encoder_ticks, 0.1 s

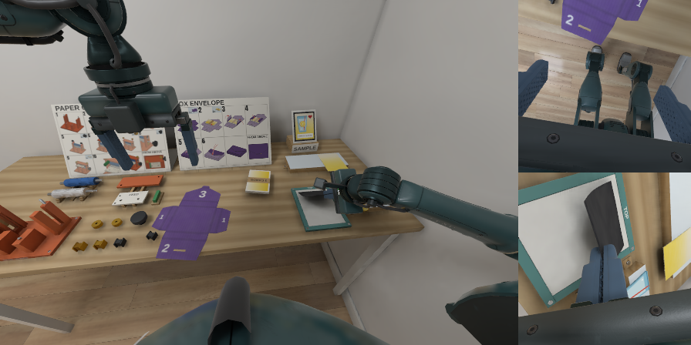R joints 38 66 -48 131 -141 75 -30, 457 -267 100, 62 1 -79, 79 -2 62, 1. L joints 134 37 -110 107 -55 89 -117, 391 142 313, 0 0 -100, 0 -100 0, 110. Torso joints 404. Base. Camera 114 -10 501, 76 -9 -64, -11 -99 0
2477,2798,1501,3535,442,2901,1704,1,3578,2471,792,3261,1425,3061,713,110,404,0,0,2048

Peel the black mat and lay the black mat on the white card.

2441,2810,1488,3548,405,2877,1727,0,3578,2471,792,3261,1425,3061,713,110,404,0,0,2048
